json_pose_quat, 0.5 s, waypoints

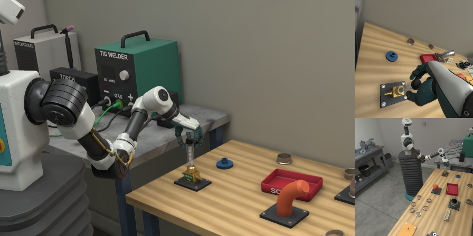R 551 -320 154, 0 0 -100, 50 -87 0, 29, tips 15 25 124, 24 69 125, 7 69 125, -10 40 64, -22 39 58. Base. Camera -1147 -958 916, 87 35 -34, 34 -94 -8
{"arm": {"position": [0.551, -0.320, 0.154], "rotation": [0.001, -0.967, -0.256, 0.000], "gripper": 0.029, "thumb": [0.015, 0.025, 0.124], "index": [0.024, 0.069, 0.125], "middle": [0.007, 0.069, 0.125], "ring": [-0.010, 0.040, 0.064], "little": [-0.022, 0.039, 0.058]}, "base": [0.000, 0.000, 0.000]}

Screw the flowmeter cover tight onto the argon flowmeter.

{"arm": {"position": [0.549, -0.320, 0.154], "rotation": [0.000, -0.687, -0.726, 0.002], "thumb": [0.015, 0.024, 0.124], "index": [0.024, 0.070, 0.125], "ring": [-0.010, 0.040, 0.065], "little": [-0.022, 0.039, 0.060]}}
